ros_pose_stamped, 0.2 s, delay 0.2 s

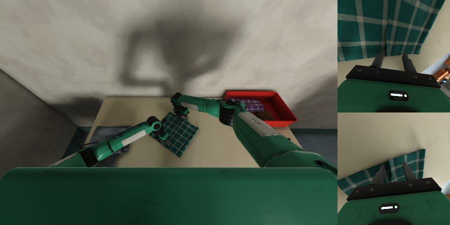R 615 -123 33, -22 -32 -92, -57 -72 39, 52. L 421 22 32, -23 -32 -92, -57 -72 40, 52. Base. Head 0 54. Camera 129 1 816, 58 0 -82, 0 -100 0
right_pose: {position: {x: 0.6155, y: -0.1227, z: 0.0328}, orientation: {x: 0.926, y: -0.320, z: -0.052, w: 0.191}}
right_gripper: {position: 0.0516}
left_pose: {position: {x: 0.4210, y: 0.0223, z: 0.0323}, orientation: {x: 0.926, y: -0.317, z: -0.059, w: 0.194}}
left_gripper: {position: 0.0525}
base: {forward: 0.0000, left: 0.0000, turn_left: 0.000}
head: {pan: 0.001, tilt: 0.951}

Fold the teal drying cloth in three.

right_pose: {position: {x: 0.6185, y: -0.1197, z: 0.0332}, orientation: {x: 0.928, y: -0.321, z: -0.049, w: 0.183}}
left_pose: {position: {x: 0.4236, y: 0.0257, z: 0.0324}, orientation: {x: 0.928, y: -0.318, z: -0.055, w: 0.186}}
base: {forward: 0.0000, left: -0.0001, turn_left: 0.000}
head: {pan: -0.002, tilt: 0.952}
